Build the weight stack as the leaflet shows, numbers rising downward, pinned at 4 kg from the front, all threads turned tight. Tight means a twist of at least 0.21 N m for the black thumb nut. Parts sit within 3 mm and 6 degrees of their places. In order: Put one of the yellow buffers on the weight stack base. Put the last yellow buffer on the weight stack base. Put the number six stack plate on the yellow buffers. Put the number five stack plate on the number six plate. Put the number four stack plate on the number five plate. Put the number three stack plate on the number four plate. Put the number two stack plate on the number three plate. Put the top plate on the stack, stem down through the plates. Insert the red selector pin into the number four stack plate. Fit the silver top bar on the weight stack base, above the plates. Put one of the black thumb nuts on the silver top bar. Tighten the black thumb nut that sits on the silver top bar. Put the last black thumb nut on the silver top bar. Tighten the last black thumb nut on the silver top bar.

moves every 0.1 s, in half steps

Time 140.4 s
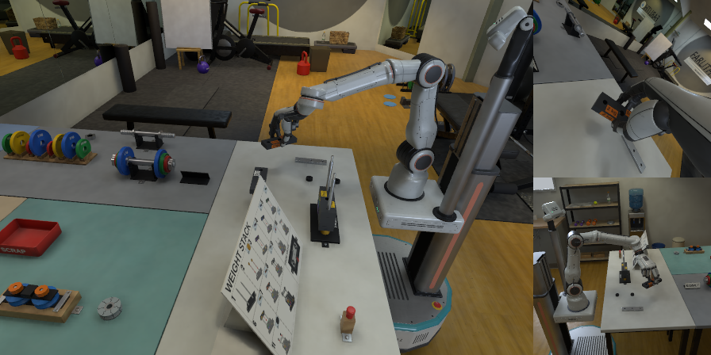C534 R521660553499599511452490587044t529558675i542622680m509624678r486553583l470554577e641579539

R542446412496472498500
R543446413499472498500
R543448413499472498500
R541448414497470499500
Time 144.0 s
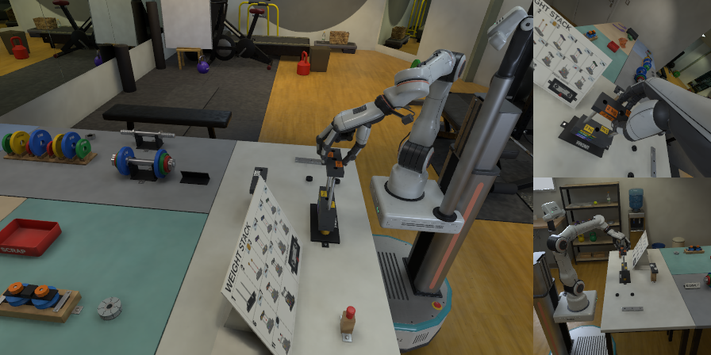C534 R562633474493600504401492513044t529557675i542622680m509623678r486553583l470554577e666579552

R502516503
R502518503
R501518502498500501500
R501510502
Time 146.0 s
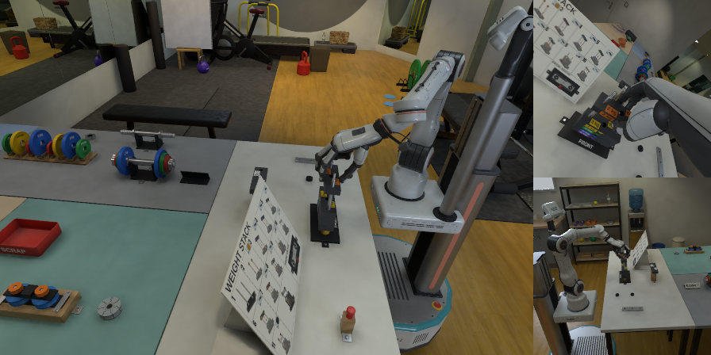C534 R563651474487599508402486513044t529557676i542622680m508623678r486553583l470554577e665579552

R501560502
R501560502
R500556504
R500548504
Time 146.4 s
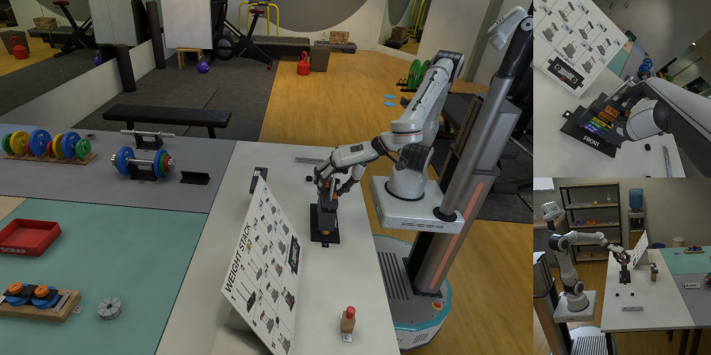C534 R563665474486599509402485513044t529557676i542622680m508623678r486553583l470554577e664578550

R501530502
R501516502
R501504502
R500502504
hold
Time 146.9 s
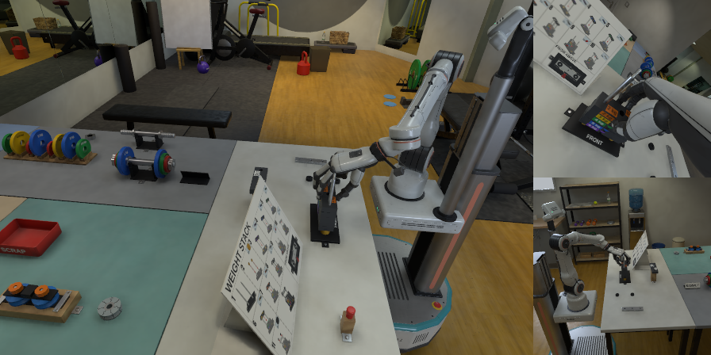C534 R563668474486599509402485513044t529557675i542622680m508623678r486553583l470554577e663578549

hold
Rt493496501i501507500m500511500
Rt491496501i501508500m501517500
Rt489497500i501509500m501517500
R501504502500500500500t493500498i501507499m501514499
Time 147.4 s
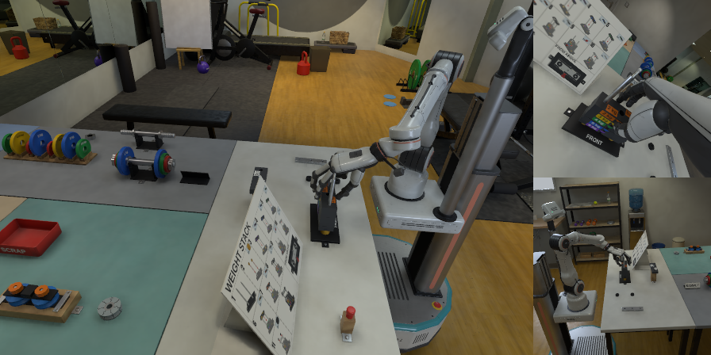C534 R562669474485598509402484513059t520554676i543630680m509639678r486553583l470554577e663578549

Rt501500500i501506500m500503500r499501499
Rt504499501i499505499m499498500
R499498503t505499501i493504499m498496500
Rt503500501i492503499m498498500r500500501
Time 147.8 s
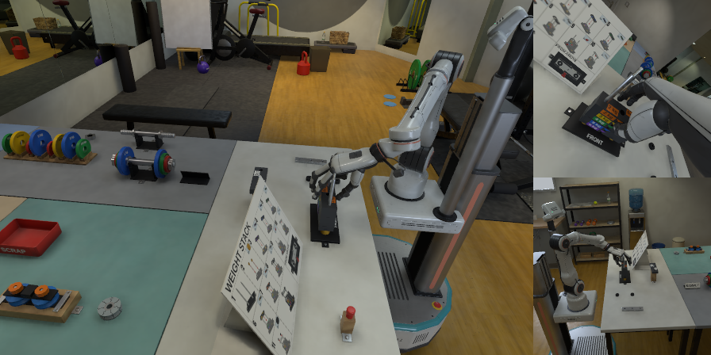C534 R563669474486599509402485513064t522554676i541637679m508641678r486554583l470554577e663578549

Ri492503499m498499500r500500501
Ri495501500
Ri497501500
Rr500501499
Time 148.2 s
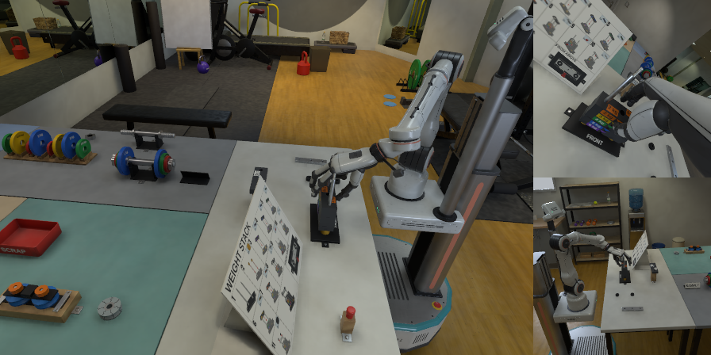C534 R562669474486599509402485513065t523554677i533640679m506640678r486553584l470554577e662578549

R501496502
R504488502
R508476502
R507456501i499500500
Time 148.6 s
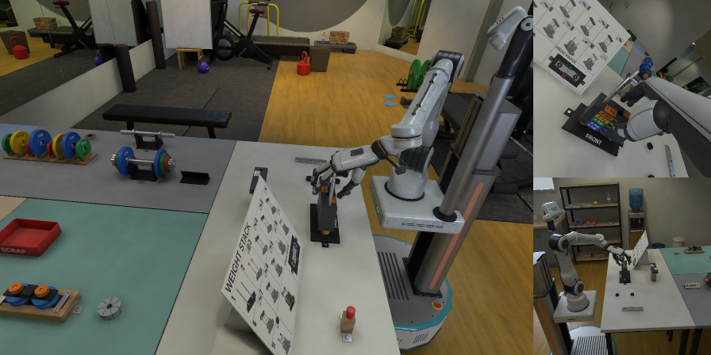C534 R564666474486599509402485513065t523554677i533640679m506640678r486554583l470554577e663578550

R503434501i498500500
R501416502i498500499
R498402504r500499500
R482404505
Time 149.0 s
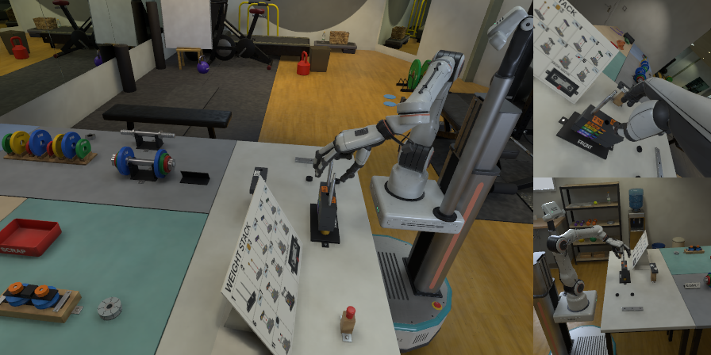C534 R563646474485599509402484513064t524554677i530640678m506640678r486553583l470554577e666579553

R461420513499500498500
R435458523
R413486533499500498500
R405502543
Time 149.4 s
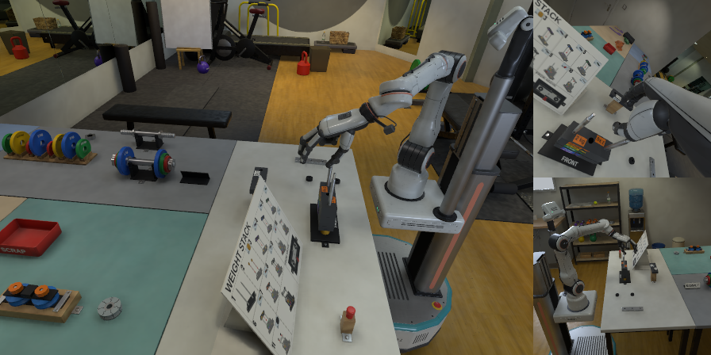C534 R551638478488599508402487512065t524554677i530640678m506640678r486553583l470554577e664578548

R410506552498500501500
R415510558
R419512560
R417516564498502504500
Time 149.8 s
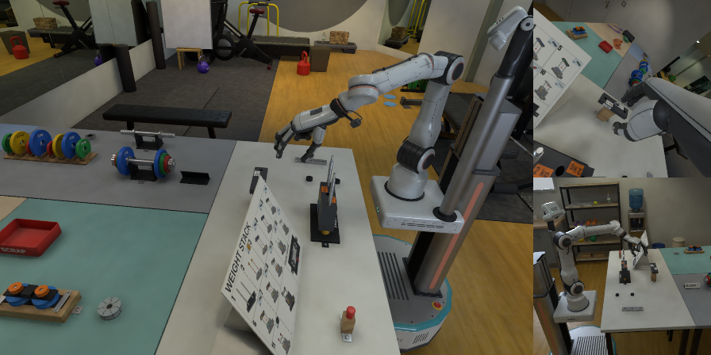C534 R529641491489599507402488512065t524554677i530640678m506640678r486553583l470554577e659578543

R421522563
R422524561498502504500
R423526558497502502500
R430534551
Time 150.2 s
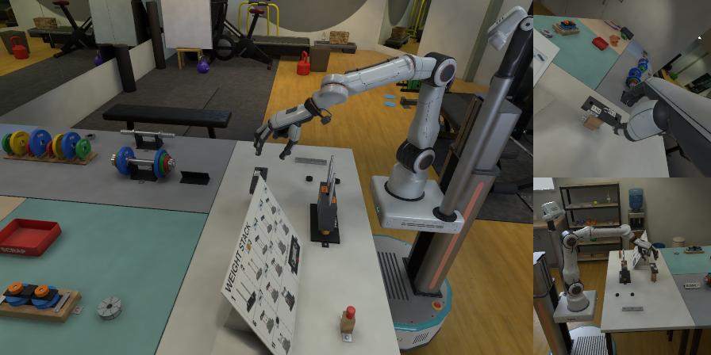C534 R512646504489599505402489514065t524554677i530640678m506640678r486553583l470554577e650578539

R444542539498502504500
R466540524
R490530510
R500516504
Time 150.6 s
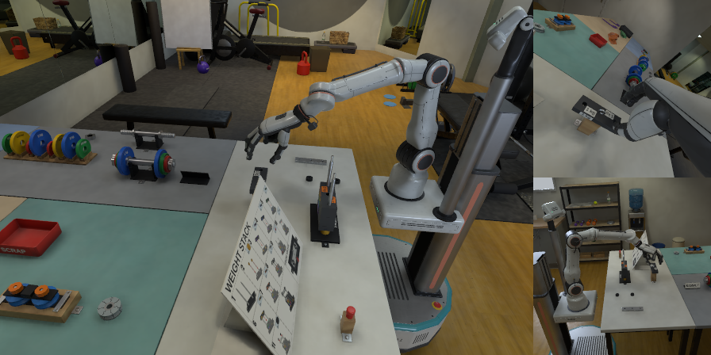C534 R505654508488599504402488514065t524554677i530640678m506640678r486553583l470554577e643579537

hold
R503498501500500500500
R503500501
hold
hold
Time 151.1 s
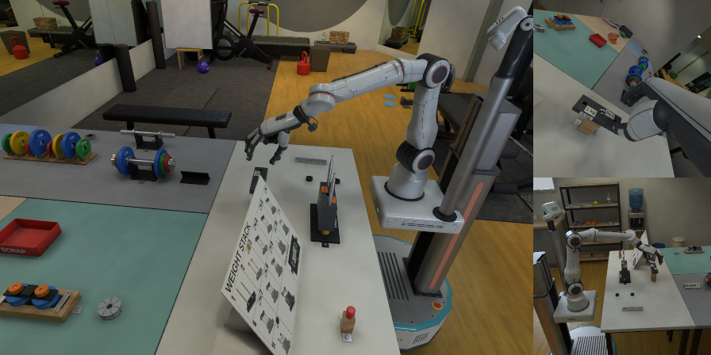C534 R505654508488599504402488514065t524554677i530640678m506640678r486553583l470554577e643579537

hold
R501504493
R497512483
R494526469
R493534460
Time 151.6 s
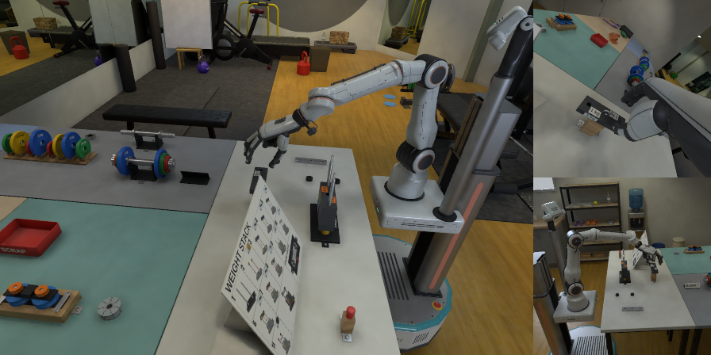C534 R504657504488599504402488515065t524554677i530640678m506640678r486553583l470554577e641580536

R494540462
R498536476
R500536488
R502532499
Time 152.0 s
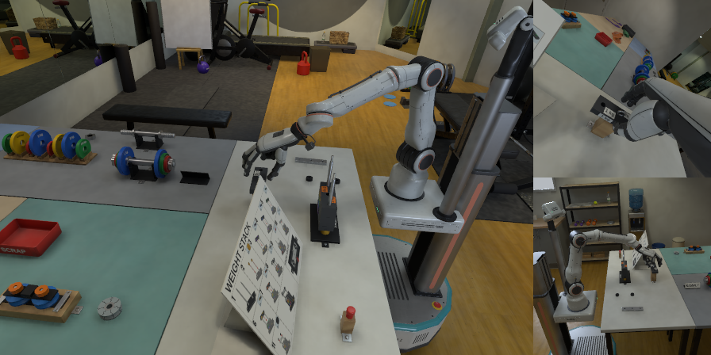C534 R503666497488599505402488514065t524554677i530640678m506640678r486553583l470554577e637581533

R501528502
R501518502
R504510502
hold
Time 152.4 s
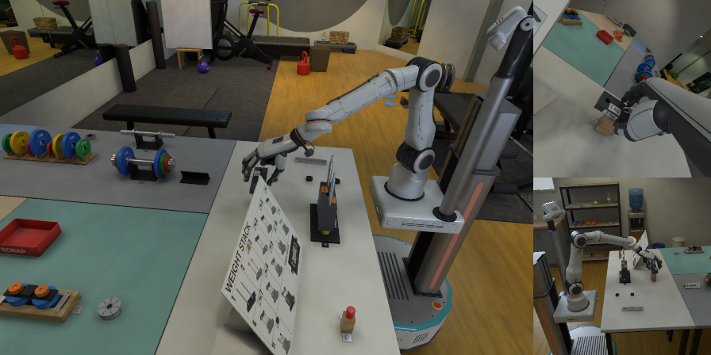C534 R503671497488599504402488514065t524554677i530640678m506640678r486553583l470554577e635581533

hold
R501496502
Rt503518494i500493501m500489500
Rt507536484i500483503m499483500
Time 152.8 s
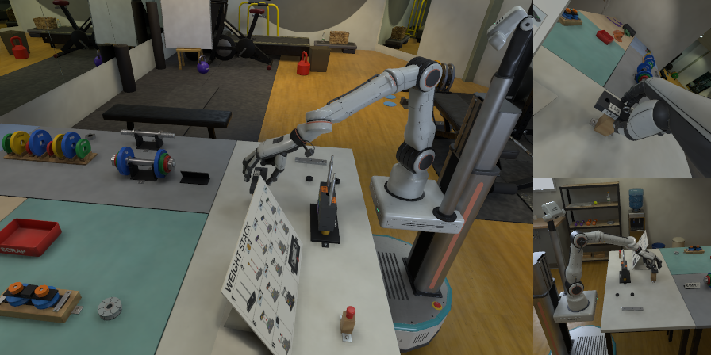C534 R503671497488599504402488514058t524558676i530638678m506637678r486553583l470554577e636581533

Ri502483502m498488502
Rt501510495i504482501m498483498
Rt504531482i504482501m500483498
Rm501484498
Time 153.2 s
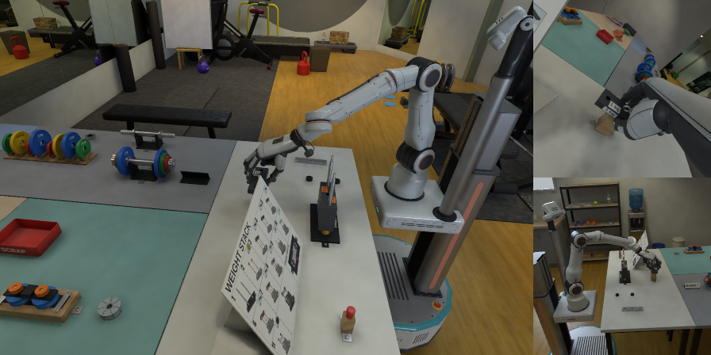C534 R503671498489599504402488514043t528564673i534629680m505628678r486553583l470554577e635581533

Rt504534481i501486501m501487499
hold
hold
hold
R500484500i500484501
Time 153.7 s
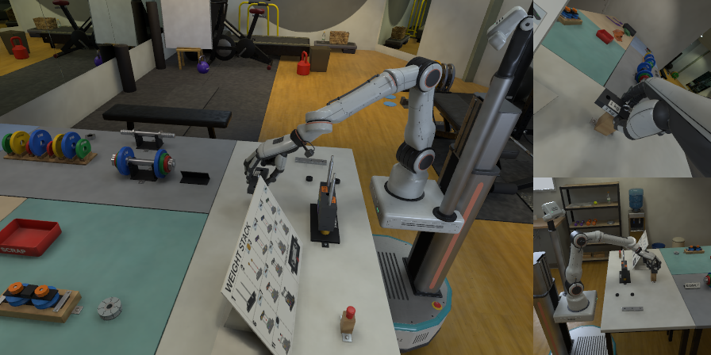C534 R503671498489599504402488515043t529565673i534630680m505629679r486553583l470554577e636581533

R500474500
R500456500
R501436502
R501406502
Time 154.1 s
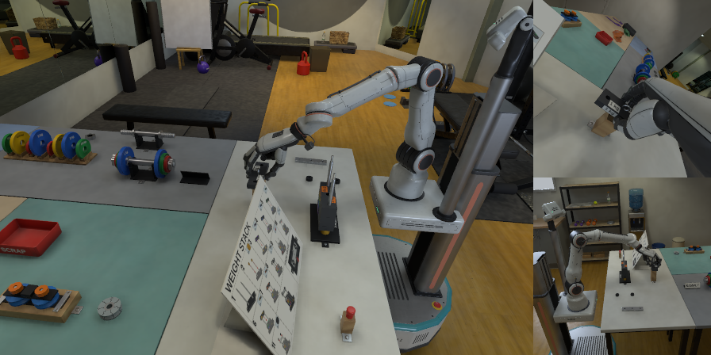C534 R503663498490599504402489515043t529565673i534630680m505629679r486553583l470554577e637581533

R501394502
R501394502
R501404502
R503424501
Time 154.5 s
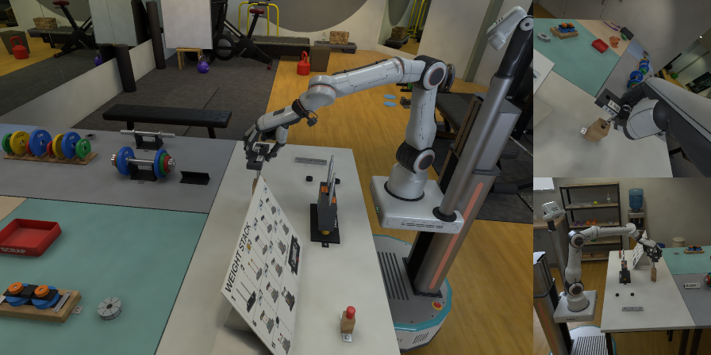C534 R503643498489599504402489514043t529565673i534630680m505629679r486553583l470554577e639580535

R503450501
R501474502
hold
hold
hold
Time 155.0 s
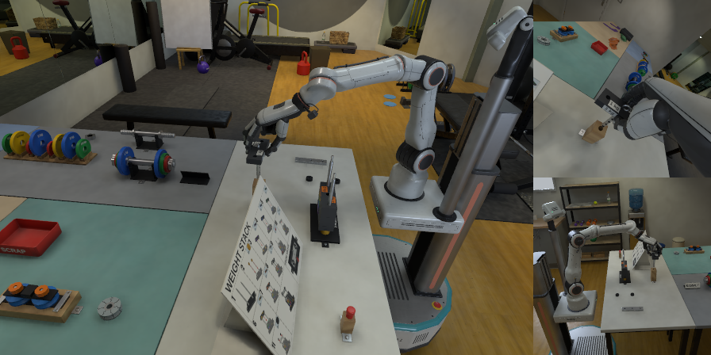C534 R503640497490599504402489514043t529565673i534630680m505629679r486553583l470554577e639580534

R507480501
R515468498500500504500
R537462488
R562464479500498504500
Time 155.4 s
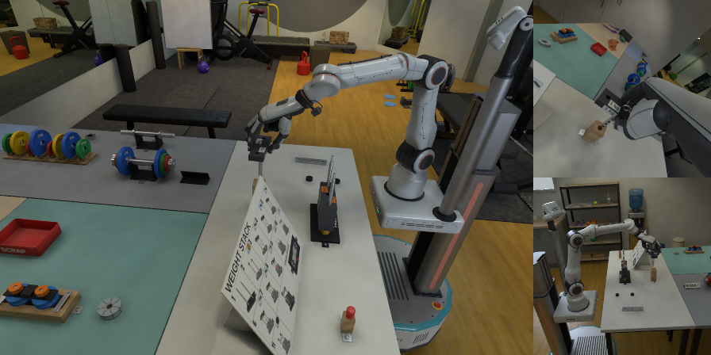C534 R506636496489599504402488514043t529565673i534630680m505629679r486553583l470554577e642579535

R580464471
R588466468501496502500
R592470464501496502500
R590470465499496503500
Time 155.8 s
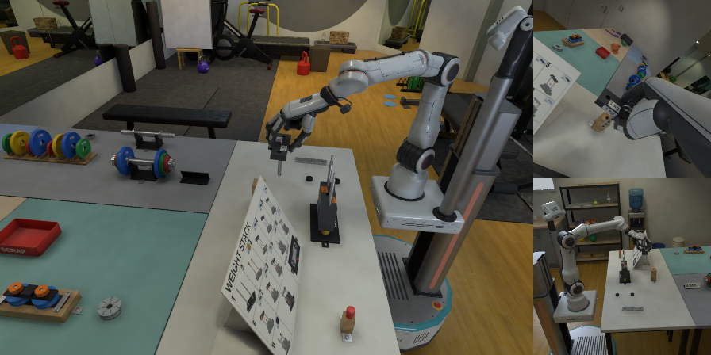C534 R524630489486599505402486512043t530565673i534630680m505629679r486553583l470554577e655578540

R593470465498494501500
R591470466499494498500
R591470466499494498500
R588470468499494498500
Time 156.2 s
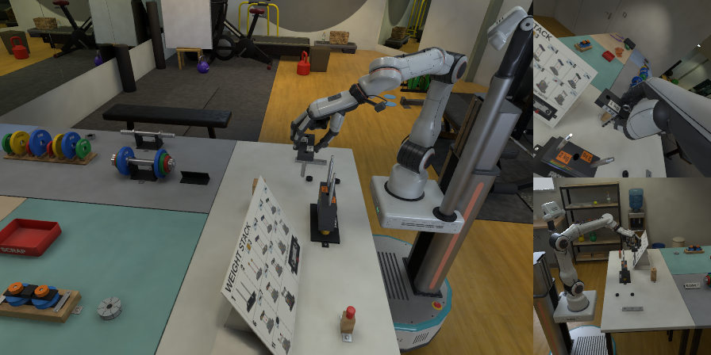C534 R544625481486599503401486508043t530565673i534630680m505629679r486553583l470554577e665578548

R584476473499494498500
R571484475499494498500
R545500486
R520510495
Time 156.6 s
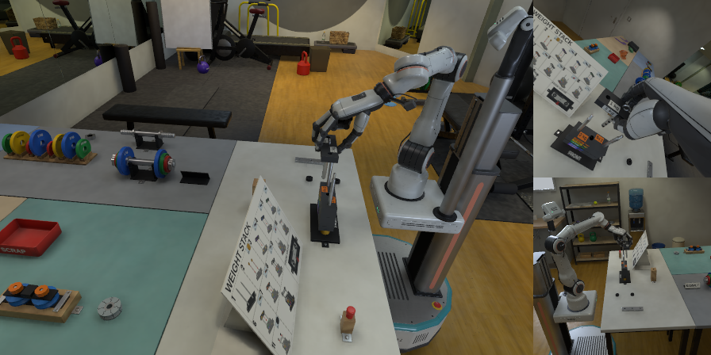C534 R559624475486599503401486505043t530565673i534630680m505629679r486553583l470554577e669579554

R507508501
hold
hold
R508496502
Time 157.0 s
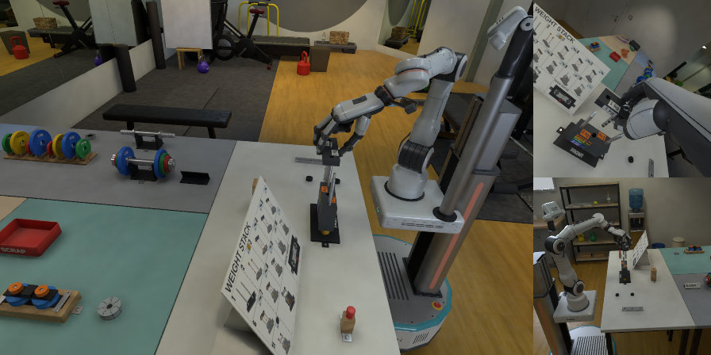C534 R560626475488599503401487505043t530565673i534630680m505629679r486553583l470554577e669579555

R514500501
R519504501
R519508501
R517512502
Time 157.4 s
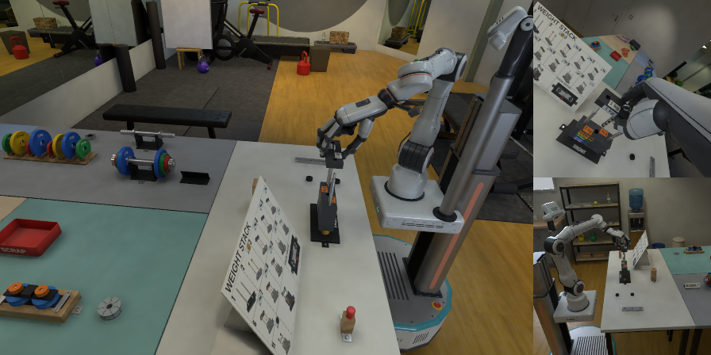C534 R563628475488599503401487505043t530565673i534630680m505629679r486553583l470554577e669580557

R510512501
R507514501
R505512501
R502512503
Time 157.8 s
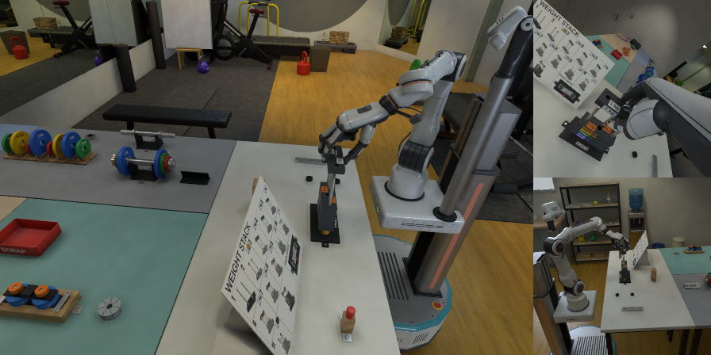C534 R565633475488599503401488505043t530565673i534630680m505629679r486553583l470554577e670580558

R501512502
R501512502
R501508502
R502506503
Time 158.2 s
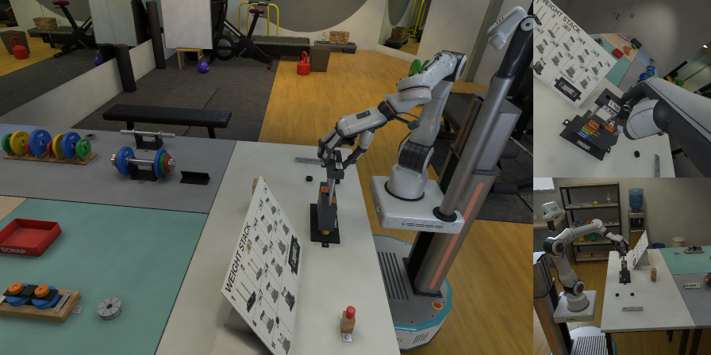C534 R565637474488599503401488505043t530565673i534630680m505629679r486553583l470554577e670580558

R502506503
hold
hold
hold
